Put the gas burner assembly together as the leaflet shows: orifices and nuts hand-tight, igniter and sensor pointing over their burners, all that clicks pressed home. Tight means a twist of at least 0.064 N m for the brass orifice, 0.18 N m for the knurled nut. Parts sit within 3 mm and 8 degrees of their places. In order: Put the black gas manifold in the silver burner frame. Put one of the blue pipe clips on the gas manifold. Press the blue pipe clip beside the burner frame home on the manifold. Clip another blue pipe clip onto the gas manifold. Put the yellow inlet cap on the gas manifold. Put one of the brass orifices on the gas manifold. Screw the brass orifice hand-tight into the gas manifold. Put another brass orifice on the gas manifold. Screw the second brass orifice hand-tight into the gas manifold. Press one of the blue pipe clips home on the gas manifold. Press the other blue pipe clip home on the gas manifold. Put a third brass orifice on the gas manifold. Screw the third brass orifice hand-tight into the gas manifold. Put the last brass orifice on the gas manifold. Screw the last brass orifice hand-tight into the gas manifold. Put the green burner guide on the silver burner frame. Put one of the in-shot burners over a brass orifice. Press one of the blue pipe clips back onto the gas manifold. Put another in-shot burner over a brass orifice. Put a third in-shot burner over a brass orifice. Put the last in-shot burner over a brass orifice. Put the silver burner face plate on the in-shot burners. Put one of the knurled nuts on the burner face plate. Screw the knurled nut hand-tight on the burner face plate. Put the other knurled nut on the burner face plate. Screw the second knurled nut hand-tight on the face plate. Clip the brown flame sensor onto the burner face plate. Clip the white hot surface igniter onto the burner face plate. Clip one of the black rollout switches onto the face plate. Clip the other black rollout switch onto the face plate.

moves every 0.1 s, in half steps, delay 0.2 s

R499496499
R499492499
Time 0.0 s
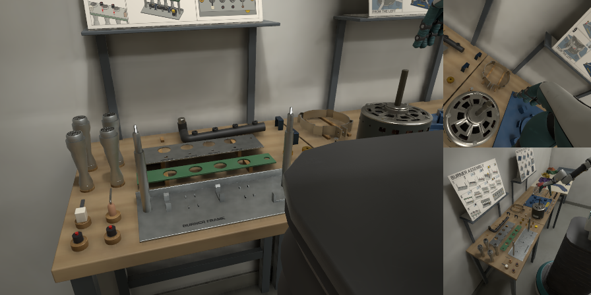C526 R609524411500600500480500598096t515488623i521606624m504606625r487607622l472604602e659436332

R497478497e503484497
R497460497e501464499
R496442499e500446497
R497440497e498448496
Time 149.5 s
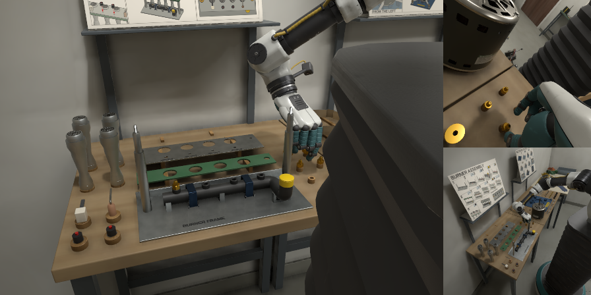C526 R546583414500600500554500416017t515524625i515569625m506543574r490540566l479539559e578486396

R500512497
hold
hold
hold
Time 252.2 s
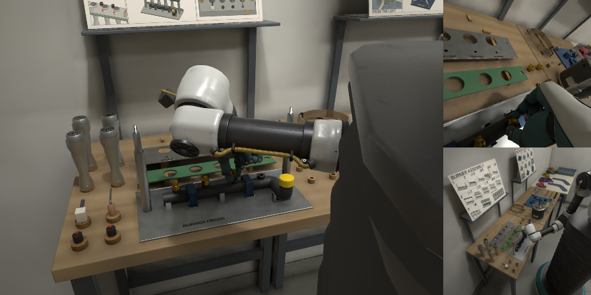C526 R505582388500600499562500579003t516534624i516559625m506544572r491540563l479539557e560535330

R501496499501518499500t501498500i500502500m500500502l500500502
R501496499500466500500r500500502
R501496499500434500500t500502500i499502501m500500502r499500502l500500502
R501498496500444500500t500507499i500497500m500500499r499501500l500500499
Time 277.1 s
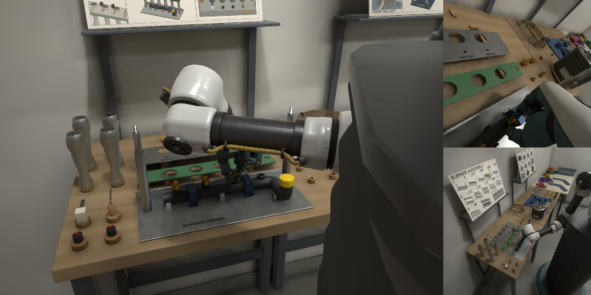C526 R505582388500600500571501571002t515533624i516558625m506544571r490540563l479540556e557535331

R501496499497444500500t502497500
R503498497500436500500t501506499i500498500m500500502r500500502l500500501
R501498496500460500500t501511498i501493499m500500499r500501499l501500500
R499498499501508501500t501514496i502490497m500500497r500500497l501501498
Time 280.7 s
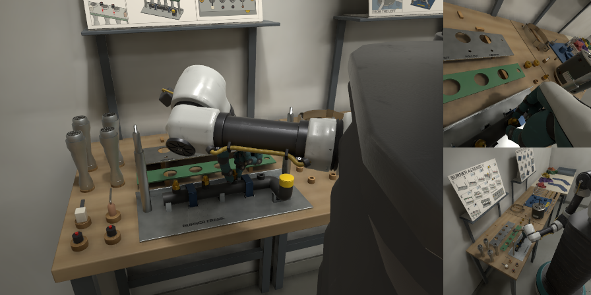C526 R505582388500600499571500571002t516534624i516558625m506544571r490540563l479539557e558535330

R501496499500466500500t502498500i500502500
R501496499500434500500t500502500i500502501m500500502r500500502l500500502
R501498496500444500500t500507499i500497500m500499500r500501500l500500501
R500498497500482500500t500511497i501492498m500500497r500500497l500500497
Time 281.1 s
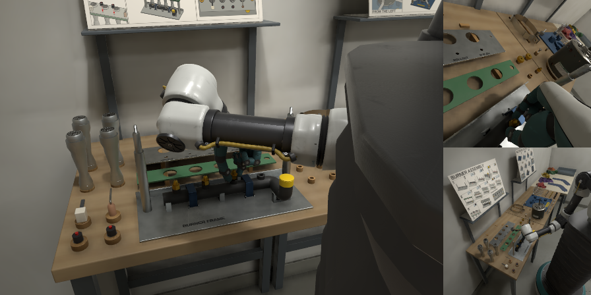C526 R505582389501600500573500569005t516531624i516560624m506544573r490540565l479539559e555535332

R499498499500534500500t500512496i501491497m500500497r500500497l501500497
R500498500500566500500t499508498i501494498m500500498l501500499
R500496500501554499500t500502500i500499500m500499501r500500501l500500502
R500496500501518499500t501498500i500502500m500500502r500500502
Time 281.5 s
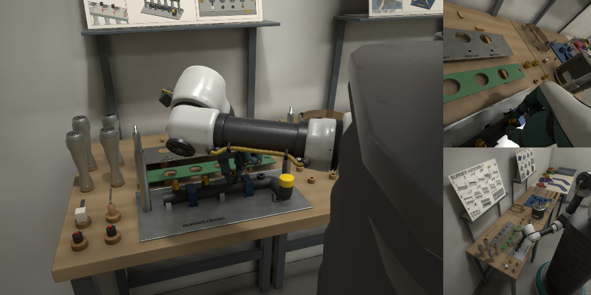C526 R505583388500600499571500571002t516534624i516558625m506544571r490540563l479539557e558535330

R500496497500466500500t502497500i499504500m500500502
R500496497499434501500t500503499i500501500m500501502r500500502l500500501
R501496496500444500500t500508498i501495499m500500501r500500501
R501498499501482501500t500512497i501490498m500500497r500500498l501500497
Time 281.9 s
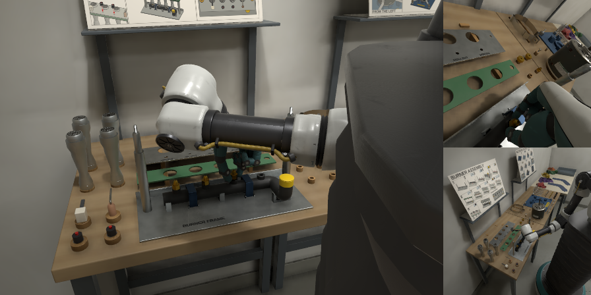C526 R505583388501600499573500569006t516531624i516561625m506543573r490540565l478539559e555535332

R499498499501534501500t500513496i501490497r500500497l501500497
R500498500500566500500t500509498i501493498m500500498r500500498l501500499
R499498499501554499500t500503499i501499499m500500502r500500501l500500501
R500496500501518499500t501498500i500502500r500500502l500500502
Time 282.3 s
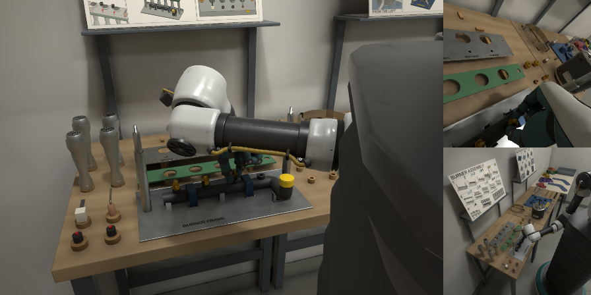C526 R505582388500600500571500571002t516534624i516558625m507544571r490540563l479539557e559535330

R500496497500466500500i500503500m500500502r500500502
R501496499499434501500t500502500i499502501m500500502r500500502l500500502
R501498496500446500500t500507499i500497500m499500500r500501500l500500501
R501498499500482500500t500511498i501492498m500500497r500500497l500500498
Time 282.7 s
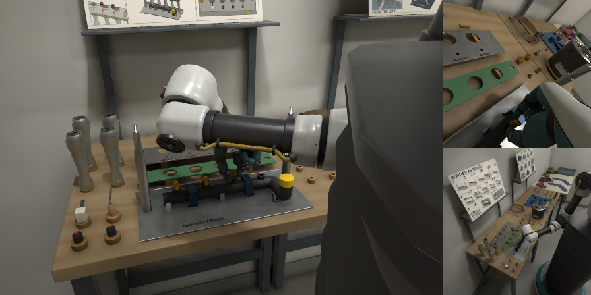C526 R505582388500600500573500569005t516531624i516560625m507544573r490540565l479539559e555535332

R499498499500534500500t500512497i501491497l501500497
R500498500500566500500t500508498i501494498r500500498l501500499
R499498499501556499500t500502499i500499500m500500501r500500501l500500501
R500496500501518499500t501498500i500502500m499500502r500500502
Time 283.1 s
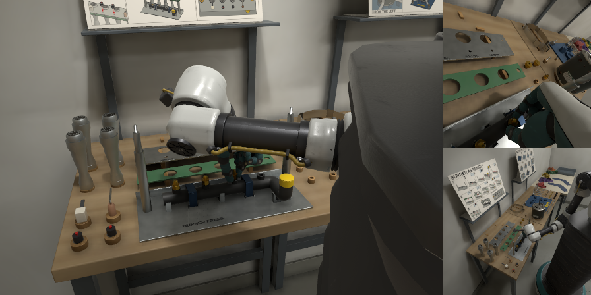C526 R505582388500600499571501571002t516534624i516558625m507544571r491540563l479539557e559535330

R501496499500466500500t502497500i500504500l500500502
R501496499500434500500t500502499i499500500m500500502r500500502
R501498496500444500500t500508498i500495499m501500500r499500501
R500498497500482500500t500512497i501490498m500500497r500501498l500500497
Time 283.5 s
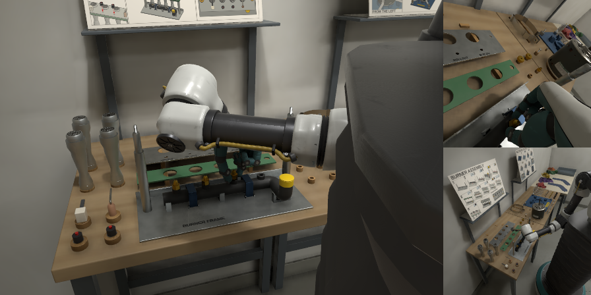C526 R505582389500600500577500564005t516531624i516560625m506544573r491540564l479539558e555535332

R499498499500534500500t500513497i502490497r500500497l501500497
R500498500500566500500t499509498i501493498m500500498r500500498l501500499
R499496499501554499500t500503499i500498499m500500501r500500501l500500502
R500496500501518499500t501498500i499502500m500500502r500500502
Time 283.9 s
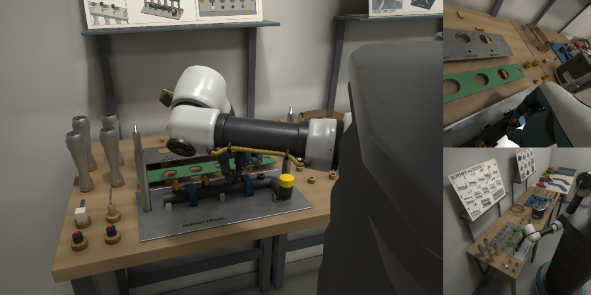C526 R505583388500600499571500570002t516534624i516558625m506544571r490540563l479539557e559535330

R500496497500466500500t502498500i499503500m500500502
R501496499499434501500t500502500i500501501m500500502r500500502l500500501
R501498496500444500500t500508498i501496499m500500501r499500500
R501498499500482500500t500512497i501491497m500500497r500500497l500500497
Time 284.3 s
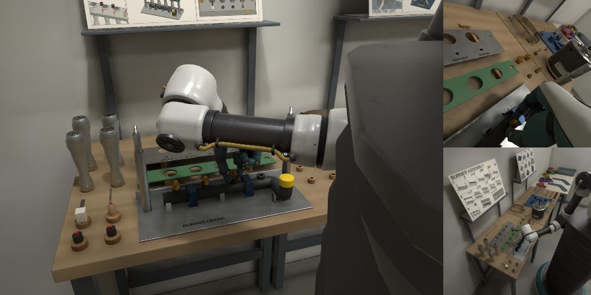C526 R505583388500600500573500568005t516531624i516560625m506544573r490540565l479539559e555535332

R499498499500534500500t500513496i501490496l501500497
R500498500500566500500t500509498i501493498m500500498r500500498l501500499
R499496499501556499500t500503499i500499500m500500502r500500501l500500502
R500496500501518499500t501498500i500502500r500500502
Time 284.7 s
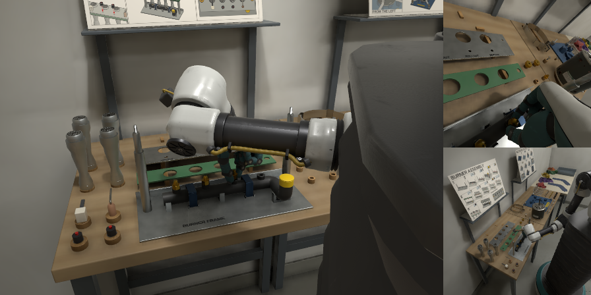C526 R505583388500600499571501571002t516534624i516558624m506544571r490540562l479539557e559535330

R501496499500466500500t502497500i500503500
R501496499500432500500t501502500i500501500m500500502r500500502l500500501
R501496496500444500500t500508498i500496499m500499500r500500501l501500500
R500498497500482500500t500512497i501491498m500500497r500501498l501500497
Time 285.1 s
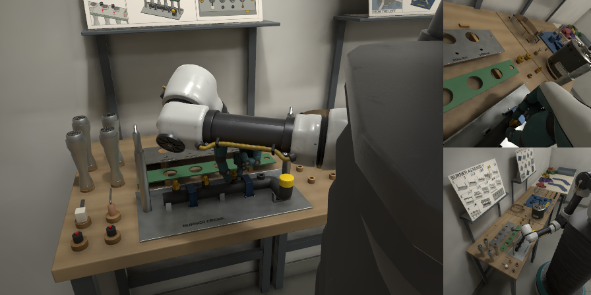C526 R505583389500600499573500568006t516531624i516560625m506544573r490540564l478539559e555535332

R499498499501534501500t500513496i502490497m500500497r500500497
R499498499500566500500t500509498i501493498r500500498l500500499
R499496499501556499500t500503499i500499499m500500501r500500501l500500501
R500496500501518499500t501498500i499502500m500500502r500500502l500500502
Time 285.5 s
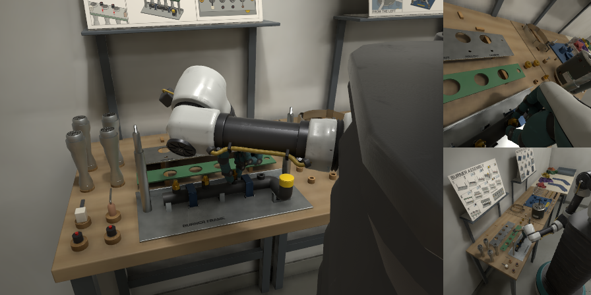C526 R505583388500600500571500571002t516533624i516558624m507544571r490540563l479539556e559535330

R501496499500466500500t502498500i500502500r500500502
R501498499499434501500t500502500i499502501m500500502r500500502l500500502
R500498497500444500500t500507499i501497500m500499500r500500501l500500501
R500498497500480500500t500512497i501493498m500500497r500500497l500500498
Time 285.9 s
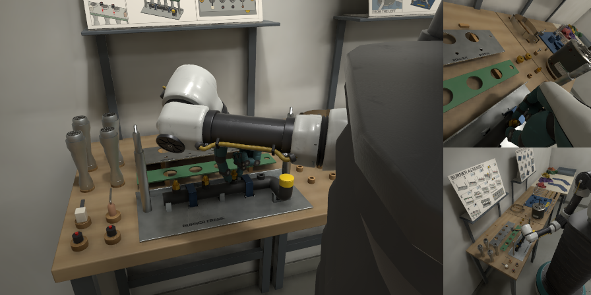C526 R505582388500600500573500568005t516531624i516560624m507544573r490540565l479539558e555535332

R499498499500532500500t500512496i502491497m500500497l501500497
R500498500500566500500t500508498i501494498m500500498r500500498l501500499
R500496500501556499500t500502500i500499500m500499501r500500502l500500501
Rt501498500i499502500m500500502
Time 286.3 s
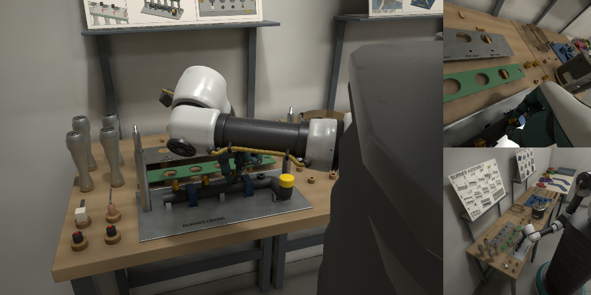C526 R505583388500600499566501576002t517534624i516559625m507544571r491540563l479539557e559535330

Rt502497500i499503500r500500502l500500502
Rl500500501
hold
hold
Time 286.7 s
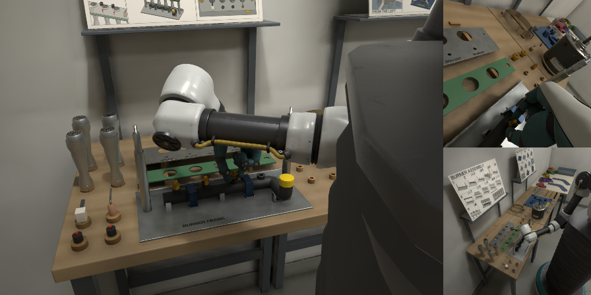C526 R505583388501600500582500557006t516531624i516561625m507544572r491540565l479539559e553534333

hold
R499498499500462500500
R499496499500432500500t499505500i500498501m500500502r499500501l500500501
R501498496500442500500
R501496496501482501500t499501500i500501500r500500501
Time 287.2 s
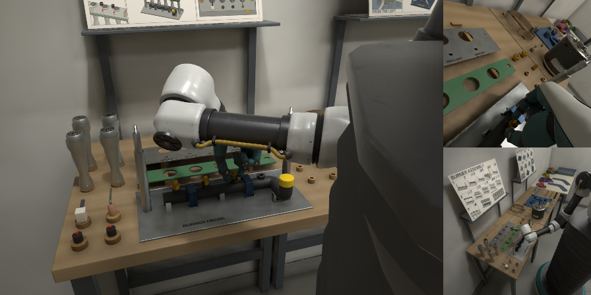C526 R505582389500600500578500563007t517530624i516561625m507544573r491540565l479539559e555535333

R501498499501534501500t499505498i500497498m500500499r500500499l501500499
R501498499500566500500t499507498i501495498m500500498r500500498l501500498
R497496500500556500500t499505498i500498499
R499496499500518500500t500500499i500502501m499500500r500500501l500500501
